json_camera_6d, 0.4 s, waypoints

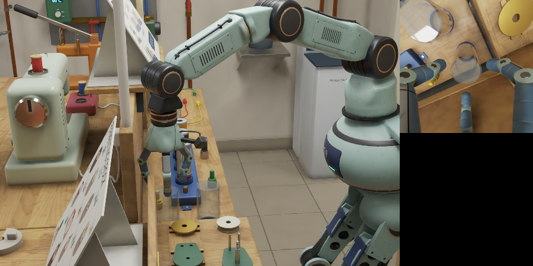R -78 115 1413, 1 93 37, -81 22 -53, 71, tips 0 -44 147, 38 22 147, -38 22 147. Base. Camera 747, -2 -93 -37
{"arm": {"position": [-0.078, 0.115, 1.413], "rotation": [0.580, 0.292, -0.761, -0.815, 0.225, -0.535], "gripper": 0.071, "thumb": [0.000, -0.044, 0.147], "index": [0.038, 0.022, 0.147], "middle": [-0.038, 0.022, 0.147]}, "base": [0.000, 0.000, 0.000]}

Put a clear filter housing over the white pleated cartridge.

{"arm": {"position": [-0.078, 0.134, 1.420], "rotation": [0.579, 0.293, -0.761, -0.815, 0.223, -0.535], "gripper": 0.072, "thumb": [0.000, -0.044, 0.147], "index": [0.038, 0.022, 0.147], "middle": [-0.038, 0.022, 0.147]}, "base": [0.000, 0.000, 0.000]}
